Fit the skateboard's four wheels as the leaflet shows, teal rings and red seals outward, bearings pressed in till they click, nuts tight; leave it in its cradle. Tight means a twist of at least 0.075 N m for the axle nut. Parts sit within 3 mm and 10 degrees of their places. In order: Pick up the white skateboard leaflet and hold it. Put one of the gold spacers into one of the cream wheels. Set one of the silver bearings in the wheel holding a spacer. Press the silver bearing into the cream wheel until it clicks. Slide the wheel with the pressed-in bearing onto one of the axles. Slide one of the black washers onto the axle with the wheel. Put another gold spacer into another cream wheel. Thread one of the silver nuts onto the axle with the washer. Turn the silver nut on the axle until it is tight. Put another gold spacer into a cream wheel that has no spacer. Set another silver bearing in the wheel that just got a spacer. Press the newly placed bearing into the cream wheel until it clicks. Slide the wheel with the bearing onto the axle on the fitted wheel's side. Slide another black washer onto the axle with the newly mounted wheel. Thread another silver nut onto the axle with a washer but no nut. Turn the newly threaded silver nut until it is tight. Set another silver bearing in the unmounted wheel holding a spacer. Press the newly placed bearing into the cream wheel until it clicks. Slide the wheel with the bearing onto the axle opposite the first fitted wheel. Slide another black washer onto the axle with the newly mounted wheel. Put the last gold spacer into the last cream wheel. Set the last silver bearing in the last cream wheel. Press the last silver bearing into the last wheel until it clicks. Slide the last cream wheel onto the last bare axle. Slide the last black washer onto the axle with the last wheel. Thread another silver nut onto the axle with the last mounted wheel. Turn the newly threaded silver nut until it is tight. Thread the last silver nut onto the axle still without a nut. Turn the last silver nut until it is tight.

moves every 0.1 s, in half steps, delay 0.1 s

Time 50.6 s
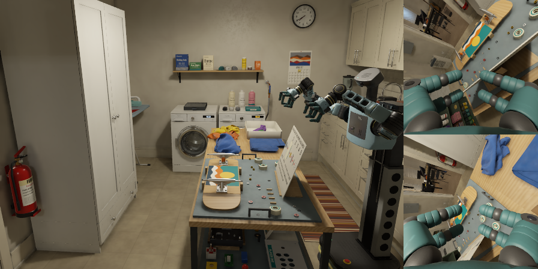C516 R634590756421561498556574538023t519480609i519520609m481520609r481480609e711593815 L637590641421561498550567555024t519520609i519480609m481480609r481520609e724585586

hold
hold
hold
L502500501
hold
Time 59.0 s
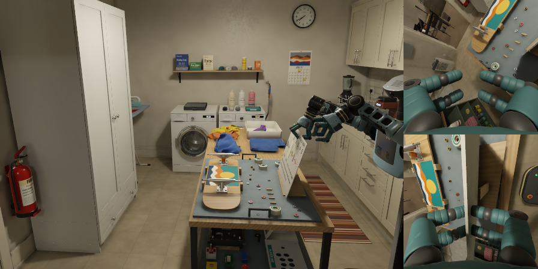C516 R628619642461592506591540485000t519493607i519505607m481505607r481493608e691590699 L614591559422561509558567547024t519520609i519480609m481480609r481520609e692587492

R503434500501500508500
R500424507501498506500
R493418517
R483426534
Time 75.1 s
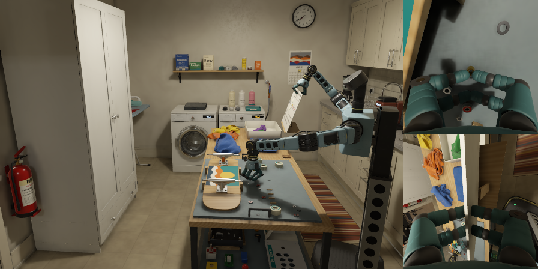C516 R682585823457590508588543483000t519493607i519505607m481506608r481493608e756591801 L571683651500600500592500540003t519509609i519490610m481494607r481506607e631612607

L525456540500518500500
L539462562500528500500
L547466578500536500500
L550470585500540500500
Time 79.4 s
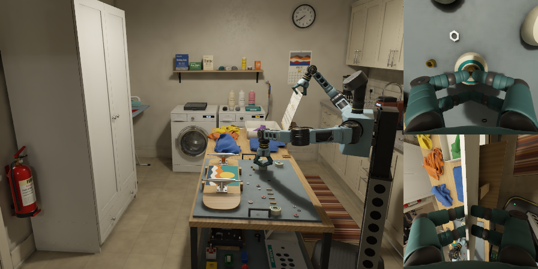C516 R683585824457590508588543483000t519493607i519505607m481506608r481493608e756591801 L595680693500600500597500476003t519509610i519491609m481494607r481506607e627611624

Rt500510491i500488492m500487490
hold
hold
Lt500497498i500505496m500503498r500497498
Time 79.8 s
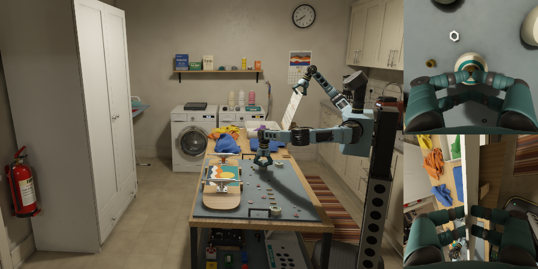C516 R683585824457590508588543482000t519493607i519506608m481506608r481493608e756591801 L595680693500600500597500476003t519509610i519491609m481494607r481506607e627611624

Lt500499500i500500501m500500501r500500501
Lt500502500i500498500m500498500r500502500
Lt500505500i500495500m500496500r500504500
Lt500512500i500488500m500489500r500511500
Lt500514500i500486500m500488500r500512500
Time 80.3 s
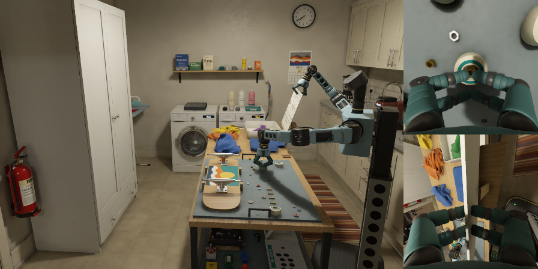C516 R683585824457590508588543483000t519493607i519506608m481506608r481493608e755591801 L595680693500600500597500476004t519510609i519490609m481492608r481508608e627611624

Lt500513500i500486500
Lt500510501i500489501m500494501r500506501
Li500492501
Lt500501502i500499502
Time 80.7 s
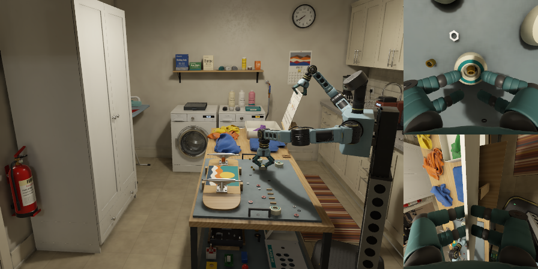C516 R683585824457590508588543483000t519493607i519506608m481506608r481493608e755591801 L595680693500600500597500476032t519524608i519476608m481481609r481519609e627611624

L500502497499500502500t500499500i500502500m500503499r500497499
Lt500497499i500505499m500505498r500495498
Lt500496498i500505498
hold
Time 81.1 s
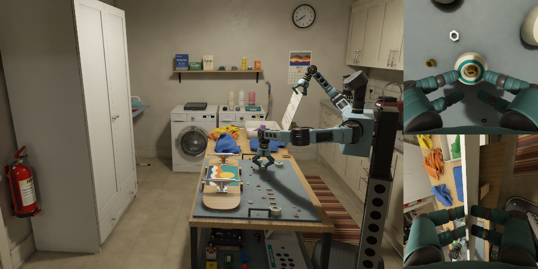C516 R683585824457590508588543483000t519493607i519506608m481506608r481493608e755591801 L595680693500600500597500476033t519525609i519476609m481484608r481516608e627611624

L500500497
L500496497
L500490497
L501478498t500497500i500504500
L502468497t500499502i500500502m500495502r500505502
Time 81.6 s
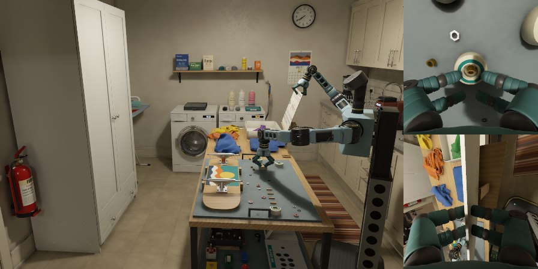C516 R682585824458590508588543483000t519493607i519506608m481506608r481493608e755591801 L595680693500600500597500476026t519521607i519480607m481485607r481515607e627610624

L504466498
L502472497
hold
hold
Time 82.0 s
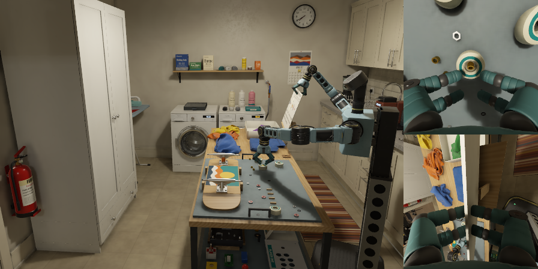C516 R683585824457590508588543483000t519493607i519506608m481506608r481493608e756591801 L595674693500600500597500476025t519520609i519480609m481481609r481519609e627608624

hold
L502498497
hold
L500500497
L487502498
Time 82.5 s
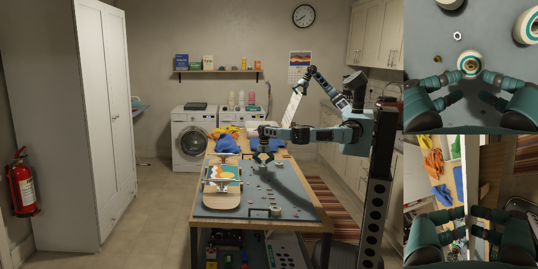C516 R683585824457590508588543483000t519493607i519506608m481506608r481493608e756591801 L595674693500600500597500476025t519520609i519480609m481480609r481520609e627608624

L474508498501500498500
L472516497
L478522496
L490524497
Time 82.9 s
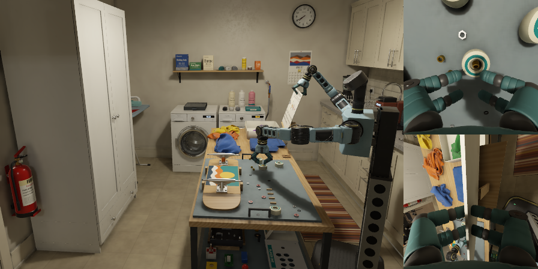C516 R682585824457590508588543482000t519493607i519506608m481506608r481493608e756591801 L591675693501600500597499476025t519520609i519480609m481480609r481520609e627610626

L497520498
L500516497
L500514497
L500512497
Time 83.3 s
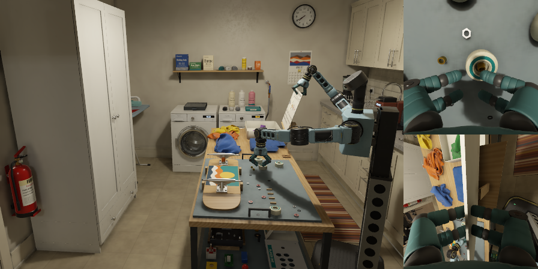C516 R683585824457590508588543483000t519493607i519506608m481506608r481493608e756591801 L590679693501600500597499476025t519520609i519480609m481480609r481520609e627611627

L502510497
L501506498
L503502500
L502500501
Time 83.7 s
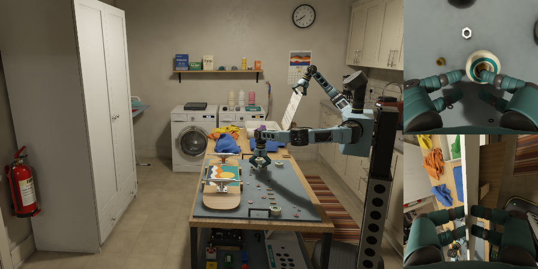C516 R682585824457590508588543483000t519493607i519506608m481506608r481493608e756591801 L590681693500600500597500476025t519520609i519480609m481480609r481520609e627612627

hold
L503500502
L503498502
L503498502
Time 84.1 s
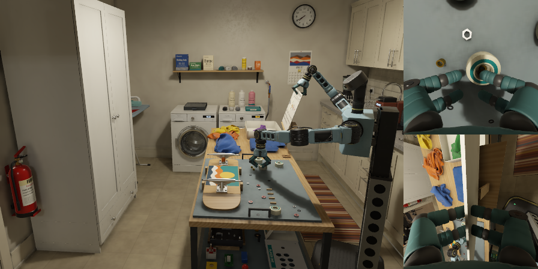C516 R683585824457590508588543483000t519493607i519506608m481506608r481493608e756591801 L590681694500600500597500476025t519520609i519480609m481480609r481520609e627612628

L502498501
L502498501
L502500501
L501500498
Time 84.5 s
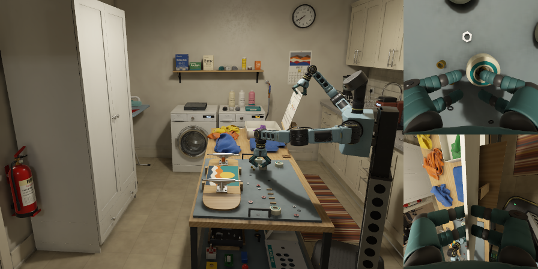C516 R683585824457590508588543483000t519493607i519506608m481506608r481493608e756591801 L590681694500600500597500476025t519520609i519480609m481480609r481520609e627612628

L501498496
L502492494
L502484494
L506470495
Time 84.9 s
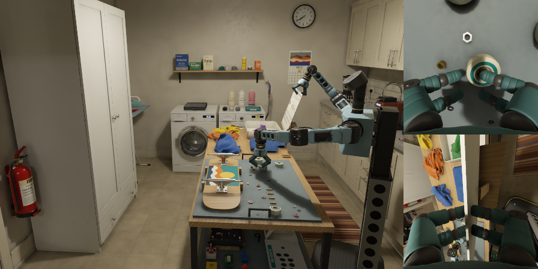C516 R682585824457590508588543483000t519493607i519506608m481506608r481493608e756591801 L590680694500600500597500476025t519520609i519480609m481480609r481520609e627612628

L513460492
L523460489
L529468487
L524482490
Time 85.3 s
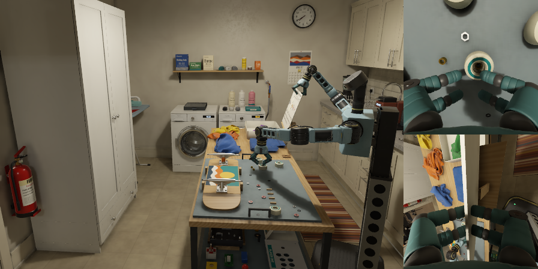C516 R683585824457590508588543483000t519493607i519506608m481506608r481493608e756591801 L592674693500600500597500476025t519520609i519480609m481480609r481520609e627609625

L515490493
hold
hold
hold
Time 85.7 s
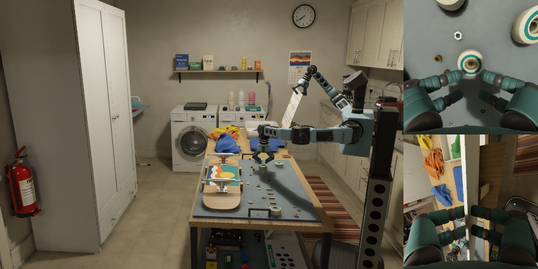C516 R682585824457590508588543482000t519493607i519506608m481506608r481493608e755591801 L595673693500600500597500476025t519520609i519480609m481480609r481520609e627608623

hold
L498500479500488500500
L493500458500476500500
L486502433500462500500
L484502417500452500500e511494444
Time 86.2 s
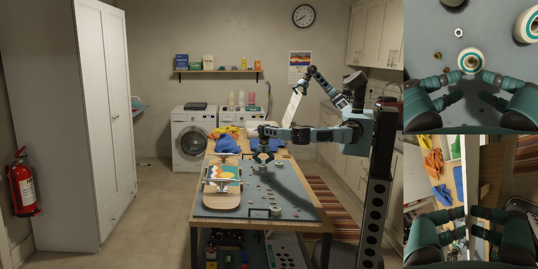C516 R683585824457590508588543482000t519493607i519506608m481506608r481493608e756591801 L594673689500600500599500484025t519520609i519480609m481480609r481520609e628608619

L481504407500446500500
L480504404500444500500
L480506404500444500500
L480504404500442500500
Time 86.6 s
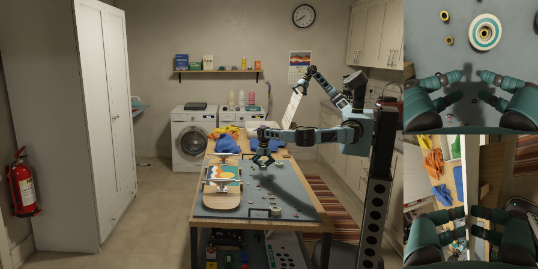C516 R683585823457590508588543483000t519493607i519506608m481506608r481493608e756591801 L591674675500600500599500513025t519520609i519480609m481480609r481520609e631608608

L483504404500442500500
L483504404498444499500
L481504403498444499500
L480504404498444499500
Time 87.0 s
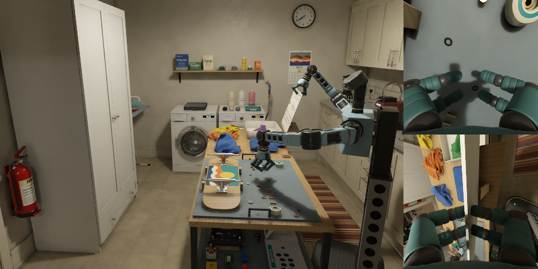C516 R682585823457590508588543483000t519493607i519506608m481506608r481493608e756591801 L588674662500600501591500541025t519520609i519480609m481480609r481520609e634608601

L480504404500442500500
L480504404500444500500
L482504406499444502500
L481502410499446502500
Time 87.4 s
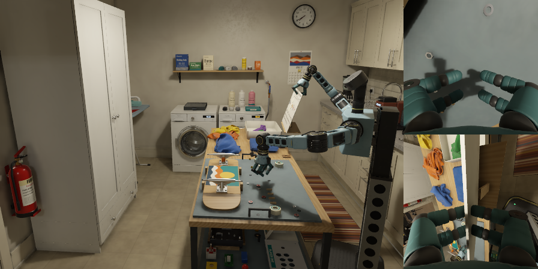C516 R682585823457590508588543483000t519493607i519506608m481506608r481493608e756591801 L583675644501600501571499571025t519520609i519480609m481480609r481520609e639609591

L485502422497454500500
L487502439498462499500
L494502461
L497500480500488500500
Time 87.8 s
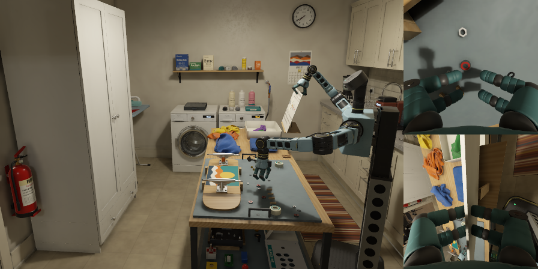C516 R682585823457590508588543483000t519493607i519506608m481506608r481493608e756591801 L581676632501600500550500586025t519520609i519480609m481480609r481520609e642609587

hold
hold
hold
hold
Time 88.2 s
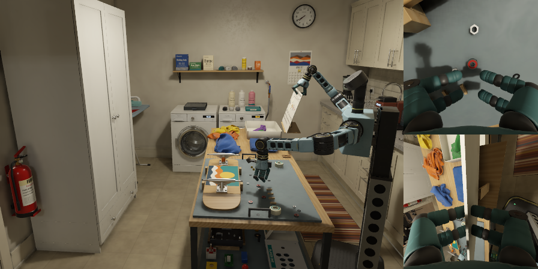C516 R682585823458590508588543483000t519493607i519506608m481506608r481493608e756591801 L580676631500600500547500588025t519520609i519480609m481480609r481520609e642609587

hold
L503500500
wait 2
L504510501t500498499i500502499m500502499r500498499
L506522502t500497498i500505498m500505498r500495498
L508536503t500499500i500501500m500501500r500499500
L507542500
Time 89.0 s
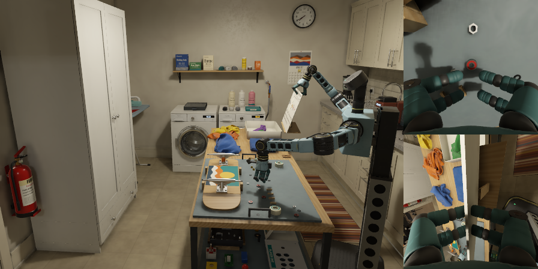C516 R682585823457590508588543483000t519493607i519506608m481506608r481493608e756591801 L581678631501600500547500588020t519518608i519482608m481482608r481518608e642610587

L504540501r500502501
L504534498e496504505
L503520500e498496503
hold
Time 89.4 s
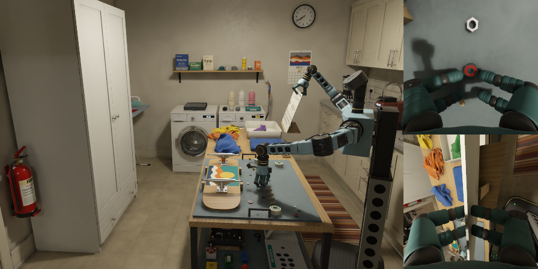C516 R682585823458590508588543483000t519493607i519506608m481506608r481493608e756591801 L581685631501600500547500588022t519519609i519481609m481482609r481519609e642611588

hold
hold
hold
L501500498499500502500t500495500i500505500m500505500r500495500
L500500497
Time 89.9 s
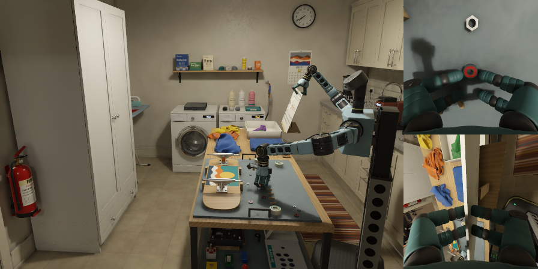C516 R682585823457590508588543483000t519493607i519506608m481506608r481493608e756591801 L581685631500600500547500588021t519518609i519482609m481482609r481518609e642611588

Lt500495500m500505500r500495500
Rt500509492i500487491m500486489 Lt500495500i500505500m500505500r500495500
Lt500500499i500499500m500505500r500495500
Lt500501499i500499500m500505500r500495500
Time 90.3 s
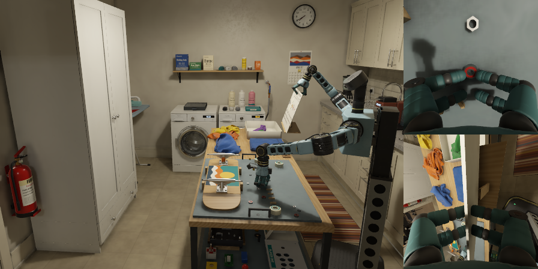C516 R683585823457590508588543483000t519493607i519505608m481506608r481493608e756591801 L581685631500600500548501588012t519514609i519486609m481488609r481512609e642611588

Lm500505500r500495500
Lm500505500r500495500
Lm500505500r500495500
Li500502499m500501499r500499499
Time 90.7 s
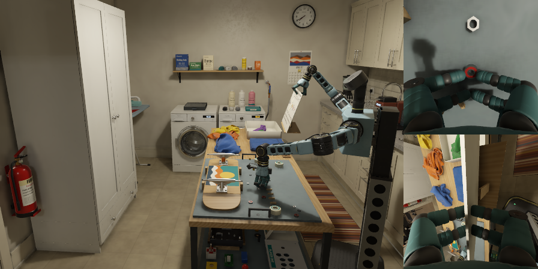C516 R682585823458590508588543483000t519493607i519505608m481506608r481493608e756591801 L581686631500600500547500588014t519515608i519485609m481493609r481507609e642611588

L501498498t500498499i500504498m500502497r500498497
hold
L501496498t500497499i500504498m500503497r500497497
Lm500503498r500497498
L503496500t500497499i500504498m500504498r500496498
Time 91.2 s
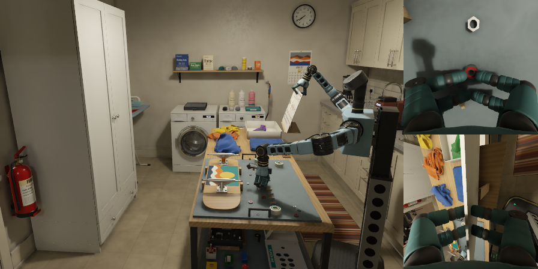C516 R682585823458590508588543483000t519493607i519505608m481506608r481493608e756591801 L581685631500600500547500588011t519514608i519487608m481494608r481507608e642611588

Li500505497
L503496500t500496498i500506497m500505497r500495497
L502494501500502500500r500494496
L504480508500504500500t500495497i500507496m500506496
L508466520500508500500i500508495r500494496
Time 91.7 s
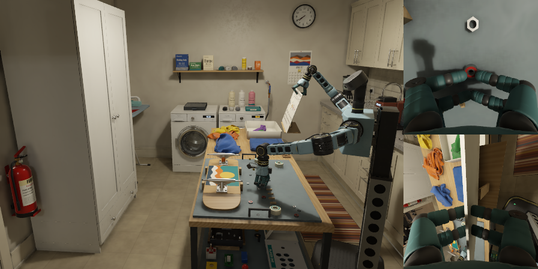C516 R682585823457590508588543483000t519493607i519505608m481506608r481493608e756591801 L581685631500600500548500588011t519514608i519487608m481494608r481506608e642610588

L514460545500514500500
L520464568500520500500
L524472586500526500500
L527476593500528500500
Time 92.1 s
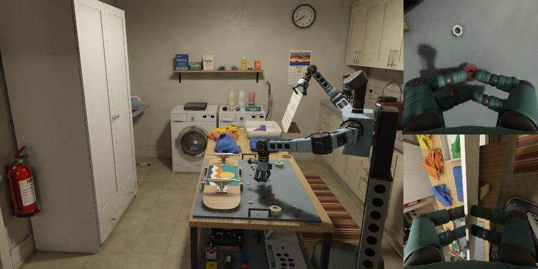C516 R682585823458590508588543483000t519493607i519505608m481506608r481493608e756591801 L583679639499600499555501584011t519514608i519487609m481494608r481506608e640609590

L528478594500530500500
L529478597503530500500
L530478595501530498500
L530478595501530498500
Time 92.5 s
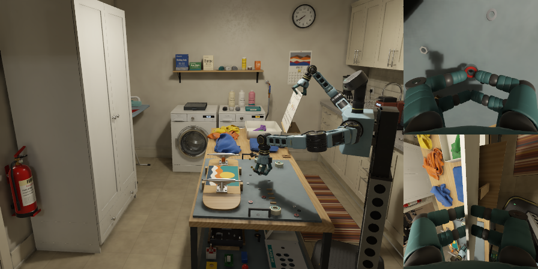C516 R682585823458590508588543483000t519493607i519505608m481506608r481493608e756591801 L587676653499600499567501575011t519514608i519487609m481494608r481506608e637609595

L527478596500530500500
L527478596502530501500e474490560
L527478596502528501500e475488566
L528478594502528501500e476488571
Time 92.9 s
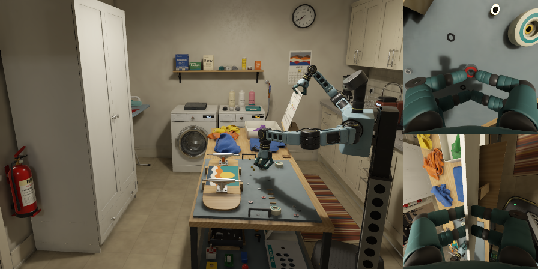C516 R682585823458590508588543483000t519493607i519505608m481506608r481493608e756591801 L592672671500600499580501561011t519514608i519487609m481494608r481506608e631607607

L528478594500528500500e479490574
L528478591500528500500e483494572
L524480579501526498500e486492567
L519484563503520500500
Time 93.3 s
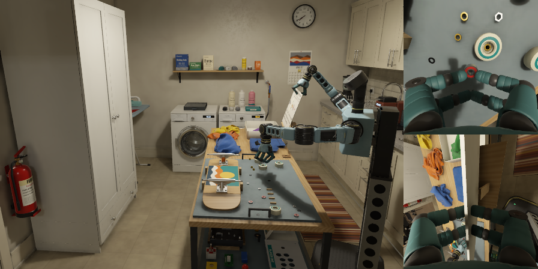C516 R682585824457590508588543482000t519493607i519505608m481506608r481493608e756591801 L596669687499600499588501547011t519514608i519487609m481494608r481506608e628605619

L513490537502512501500
L507494517502506501500
L503498502
hold
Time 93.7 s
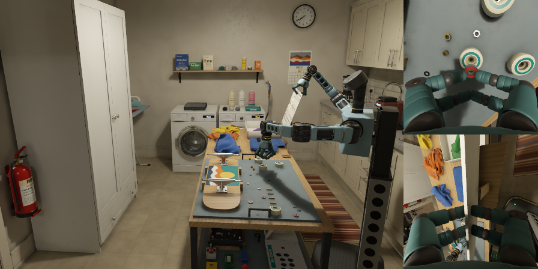C516 R683585824457590508588543483000t519493607i519505608m481506608r481493608e756591801 L598667693499600500591501541011t519514608i519487609m481494608r481506608e628605623

hold
hold
hold
L501498496
hold
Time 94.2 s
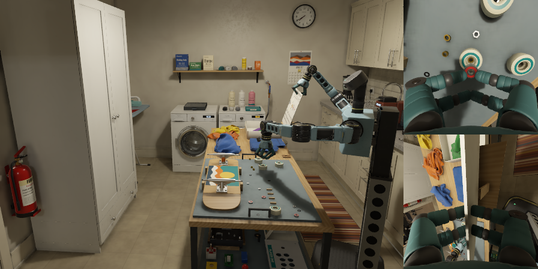C516 R683585824457590508588543483000t519493607i519505608m481506608r481493608e756591801 L598667693499600500591501541011t519514608i519487609m481494608r481506608e628605622

hold
L501512496
L501526496
L501540496501500498500
L500548497
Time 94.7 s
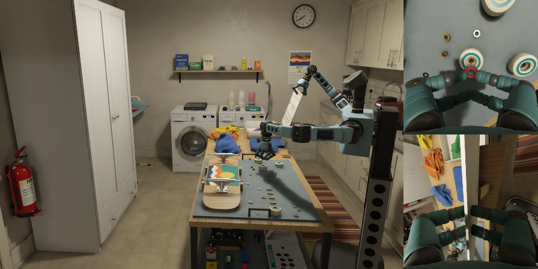C516 R683585824457590508588543483000t519493607i519505608m481506608r481493608e756591801 L598669693499600500591501541011t519514608i519487609m481494608r481506608e628605622

L501546496
L501538496
L502522497
hold
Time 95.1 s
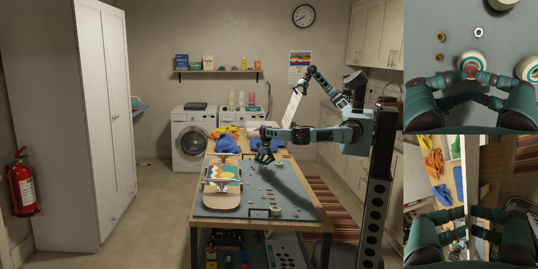C516 R682585824457590508588543483000t519493607i519505608m481506608r481493608e756591801 L598677693500600500591500541011t519514608i519487609m481494608r481506608e627609623

L501502498
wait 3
L503500500
L503502500
L504506498
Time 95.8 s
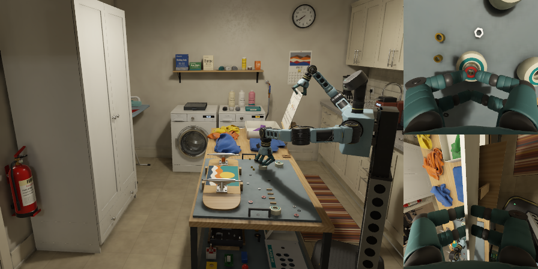C516 R683585824457590508588543483000t519493607i519505608m481506608r481493608e756591801 L598678693500600500591500541011t519514608i519487609m481494608r481506608e627609623

L502508497
L502508497
L500506497
L501506498
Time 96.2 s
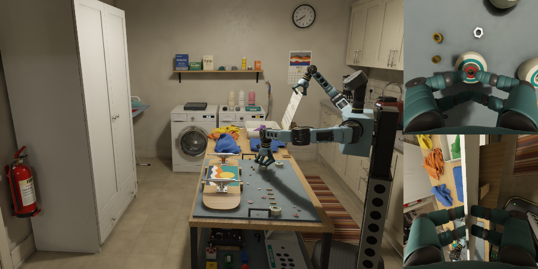C516 R683585824457590508588543483000t519493607i519505608m481506608r481493608e756591801 L598679693500600500591500541011t519514608i519487608m481494608r481506608e627610623

hold
L502504497
hold
hold
Lt500496498i500506496m500505497r500495497
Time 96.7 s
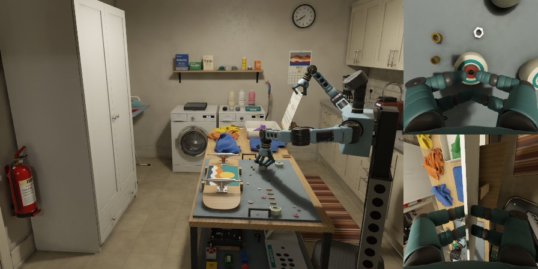C516 R683585824457590508588543483000t519493607i519505608m481506608r481493608e756591801 L598680693500600500591500541011t519513608i519487608m481494608r481506608e627610623

Lt500499500i500502499m500502499r500498499
Lt500501500i500499500m500499500r500501500
Lt500504500i500497500m500497500r500503500
Lt500506500i500494500m500495499r500505499
hold
Lm500497500r500503500
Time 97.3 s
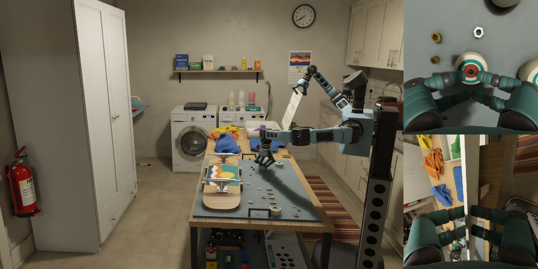C516 R683585824457590508588543483000t519493607i519505608m481506608r481493608e756591801 L598680693500600500591500541018t519518608i519484608m481490608r481510608e627610623

L500500497t500503501i500496501
L500498497
L500490497
L502484497i500498501
L502484497t500499500i500501500m500496500r500504500
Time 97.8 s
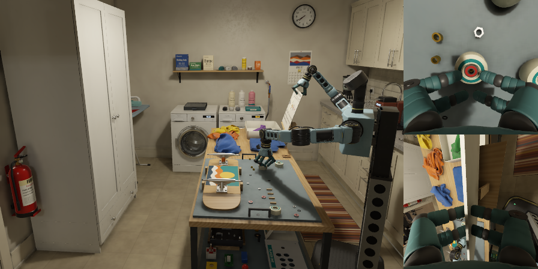C516 R682585824457590508588543483000t519493607i519505608m481506608r481493608e756591801 L598679693500600500591500541024t519520609i519480608m481489608r481511608e627610623

Lt500497500i500502500m500494500r500506500
Li500503500m500494501r500506501
hold
hold
